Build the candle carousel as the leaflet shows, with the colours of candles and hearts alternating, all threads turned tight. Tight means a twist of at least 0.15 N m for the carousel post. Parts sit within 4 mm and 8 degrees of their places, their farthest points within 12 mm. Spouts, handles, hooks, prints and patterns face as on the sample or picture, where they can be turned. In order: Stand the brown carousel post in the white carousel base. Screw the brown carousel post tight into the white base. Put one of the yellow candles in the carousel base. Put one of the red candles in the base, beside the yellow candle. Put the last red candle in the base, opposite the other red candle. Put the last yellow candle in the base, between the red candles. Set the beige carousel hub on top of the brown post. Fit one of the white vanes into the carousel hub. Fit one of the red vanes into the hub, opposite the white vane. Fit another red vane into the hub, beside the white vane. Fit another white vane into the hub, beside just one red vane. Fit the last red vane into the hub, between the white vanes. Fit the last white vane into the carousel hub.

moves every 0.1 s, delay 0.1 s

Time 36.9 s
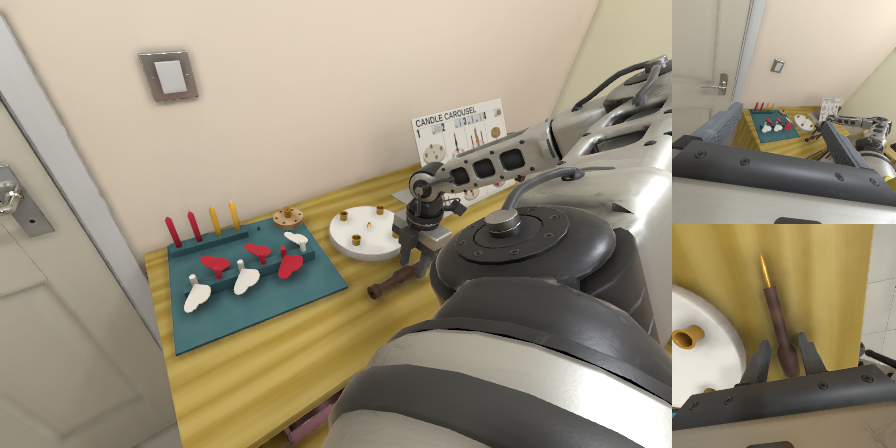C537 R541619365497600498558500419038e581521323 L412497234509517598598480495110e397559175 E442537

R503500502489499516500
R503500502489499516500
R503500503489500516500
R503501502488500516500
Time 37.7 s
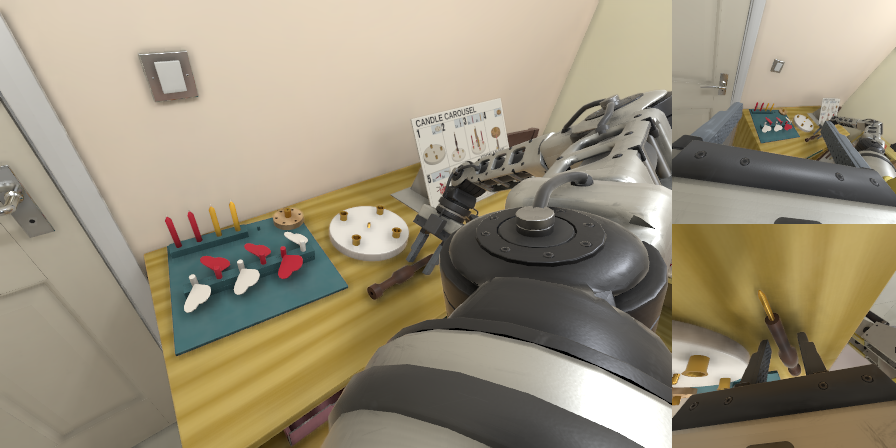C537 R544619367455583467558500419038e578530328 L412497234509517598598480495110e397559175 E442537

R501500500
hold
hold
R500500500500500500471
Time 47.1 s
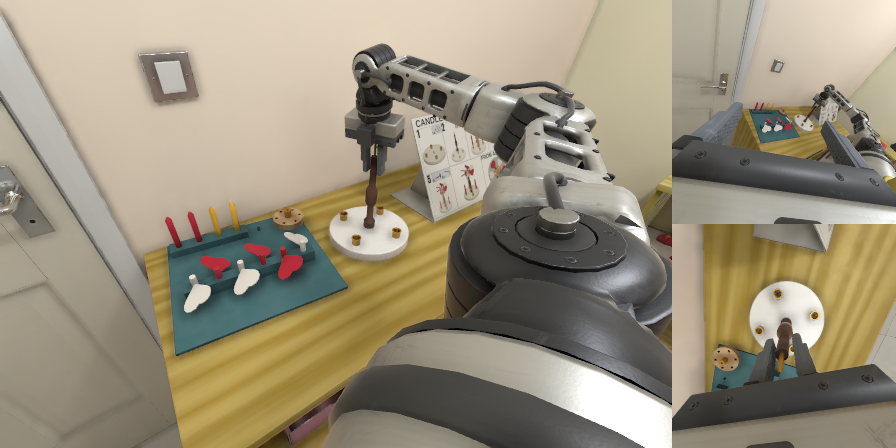C537 R519576400506599511585500447024e562532340 L412497234509517598598480495110e397559175 E442537

R500501500493478503500
R500500500497459501500
R500500500500449500500
R500500500501446500500
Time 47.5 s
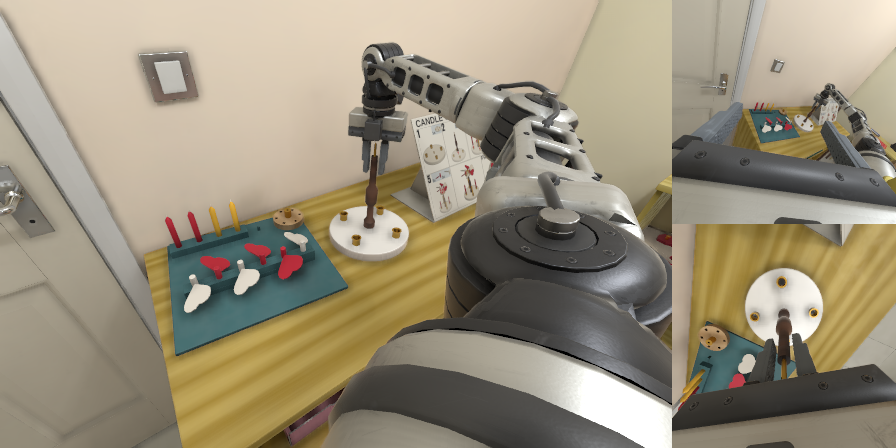C537 R519576400500600500597500474024e559533341 L412497234509517598598480495110e397559175 E442537

R500500500501446500500
R500501500500446500500
R500500500500446500500
R500500500500446500500
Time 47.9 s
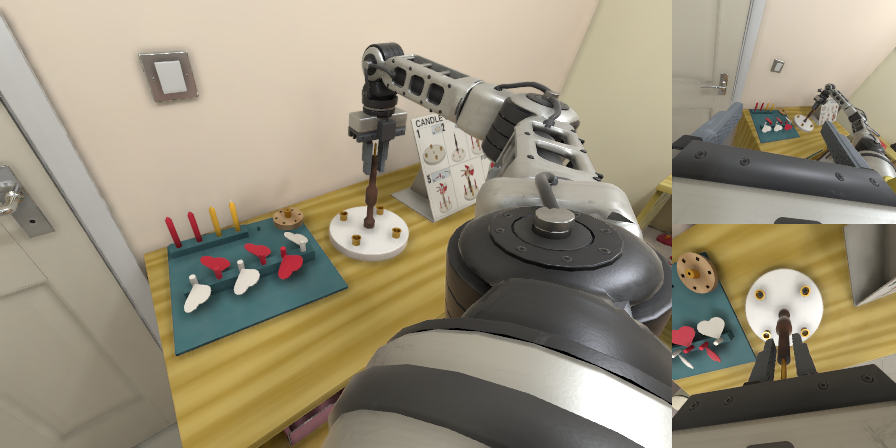C537 R519576400500600500587500550024e559533341 L412497234509517598598480495110e397559175 E442537

R500500500500446500500
R500500500500446500500
R500500500500446500500
R500500500500446500500
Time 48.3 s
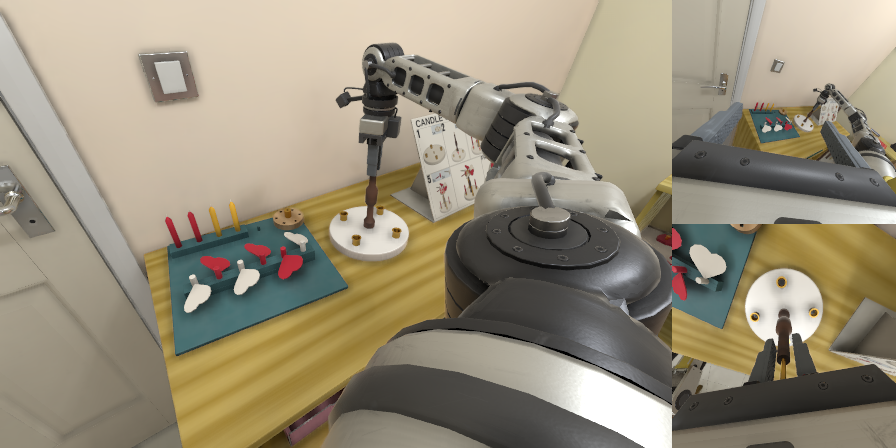C537 R519576400499600500525500597024e559533341 L412497234509517598598480495110e397559175 E442537

R500500500500445500500
R500500500500445500500
R500500500500446500500
R500500500500446500500
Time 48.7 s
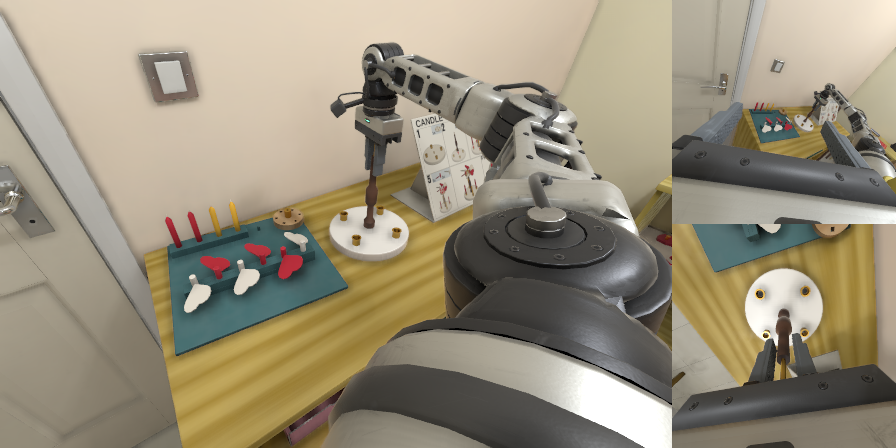C537 R519576400500600500449500586024e559533341 L412497234509517598598480495110e397559175 E442537

R501500500500446500500
R501500500500446500500
R500500500500447500500
R500500500500450500500
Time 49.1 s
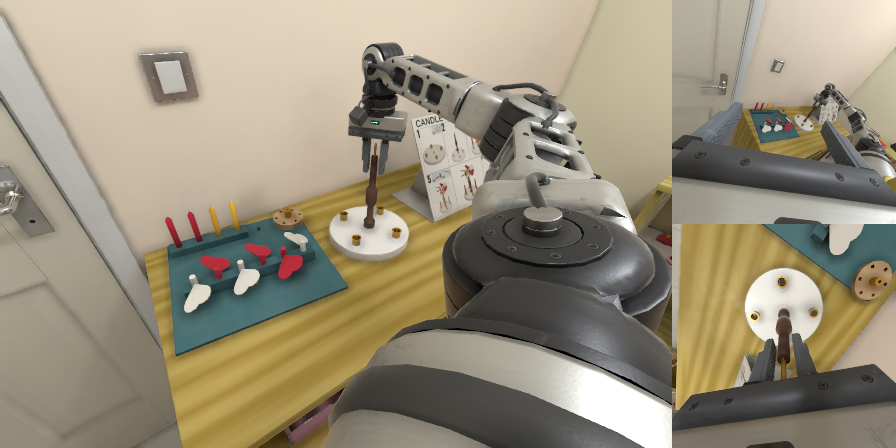C537 R519576400500600499403500524024e559533341 L412497234509517598598480495110e397559175 E442537

R500500500500468500500
R500500500500488500500
R500500500500498500500
R500500500500500500486
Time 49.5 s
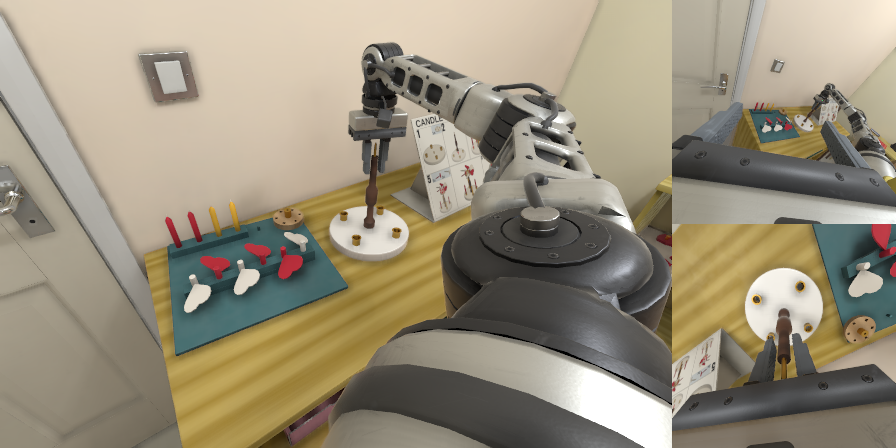C537 R519576400500600499403500477024e558533341 L412497234509517598598480495110e397559175 E442537

hold
hold
hold
R500500500500504500500
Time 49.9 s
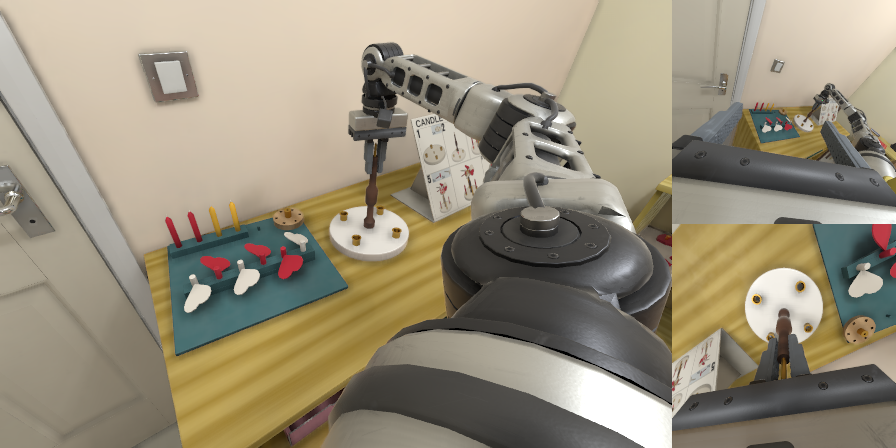C537 R519576400500600499403500477014e558533341 L412497234509517598598480495110e397559175 E442537

R500500500500523500495
R500500500500544500500
R500500500500555500500
R500500500500557500500
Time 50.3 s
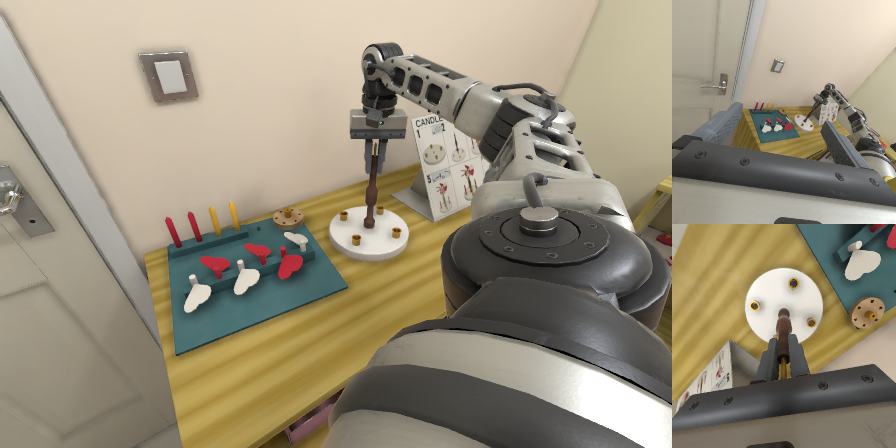C537 R519576400500600499400500509014e558533341 L412497234509517598598480495110e397559175 E442537

R500500500500557500500
R500501500500557500500
R500501500500557500500
R500501500500558500500
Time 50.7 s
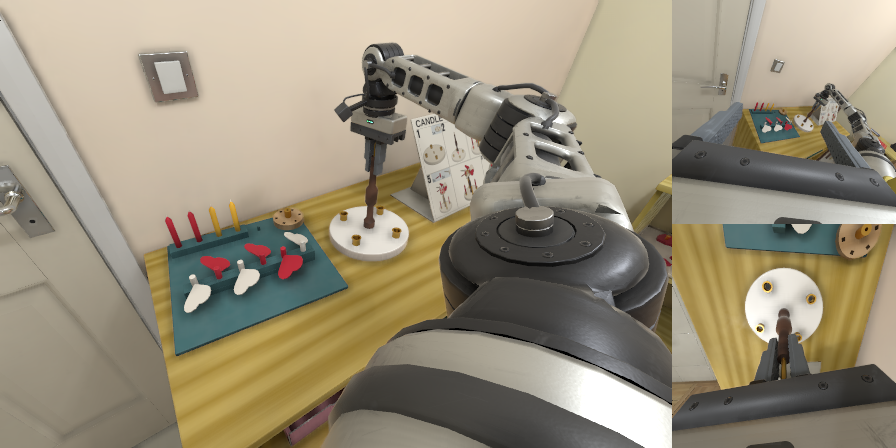C537 R519576400500600500439500579014e559533341 L412497234509517598598480495110e397559175 E442537

R500501501500558500500
R500501501500557500500
R500501501500557500500
R500501501500557500500
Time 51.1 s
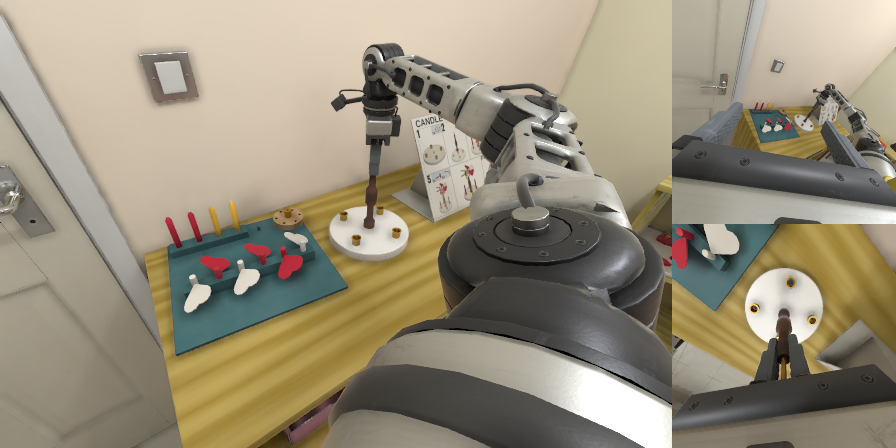C537 R519576400500600500518500598014e559533341 L412497234509517598598480495110e397559175 E442537

R500501501500557500500
R500501501500558500500
R500501501500558500500
R500501501500557500500
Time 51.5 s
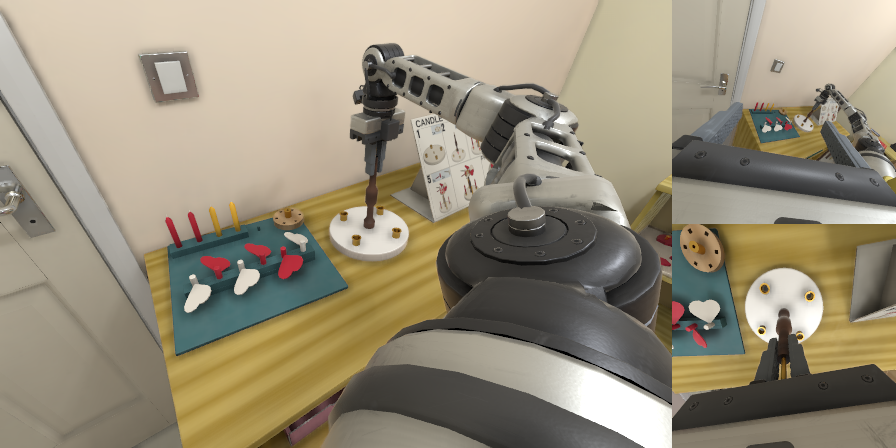C537 R519576400500600500585500553014e559534341 L412497234509517598598480495110e397559175 E442537

R500501501500557500500
R500501501500557500500
R500501501500557500500
R500501501500558500500
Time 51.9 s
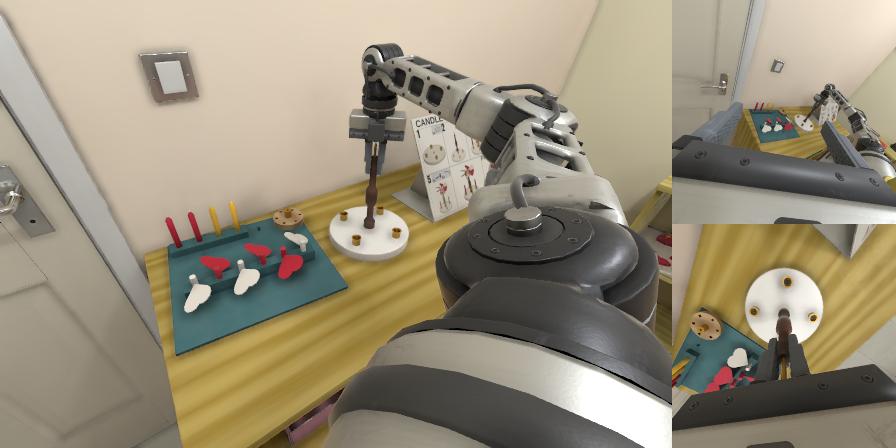C537 R519576400500600500596500473014e559534341 L412497234509517598598480495110e397559175 E442537

R500501501500558500500
R500501501500557500500
R501501501500557500500
R501501501500557500500
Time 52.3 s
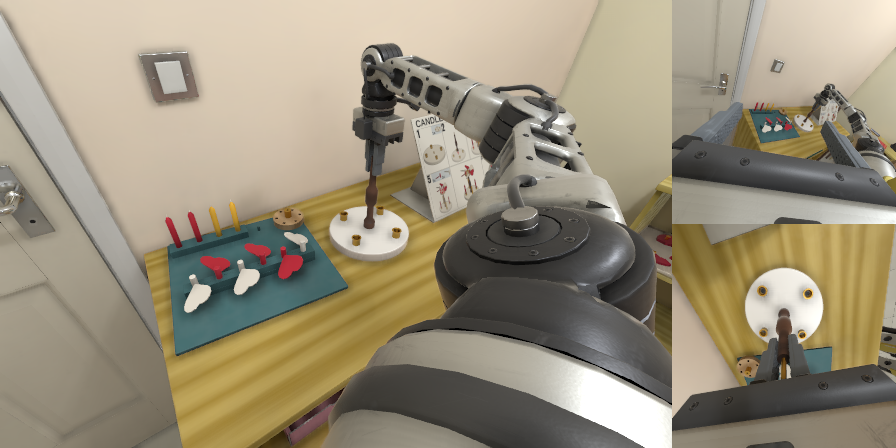C537 R519576400500600500544500410014e559534341 L412497234509517598598480495110e397559175 E442537

R501501501500558500500e501499500
R501501501500554500500
R500501501500534500500
R500501501500513500500
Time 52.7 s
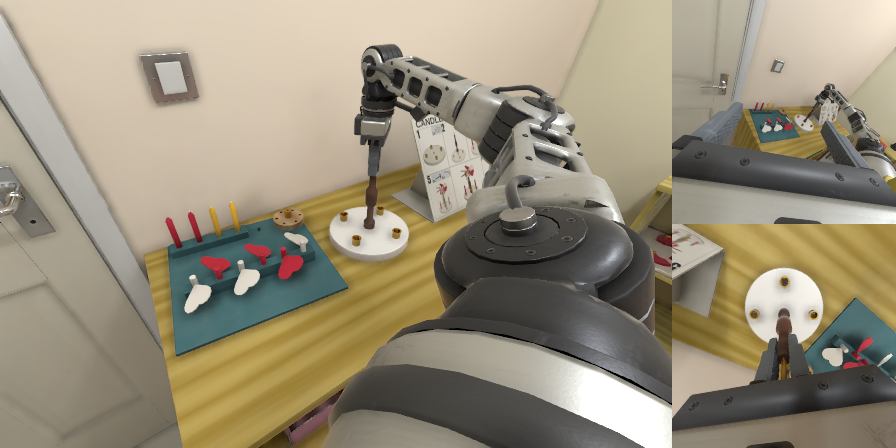C537 R519577400500600500465500406014e559534342 L412498234509517598598480495110e397559175 E442537

hold
hold
R501501500500500500510
hold
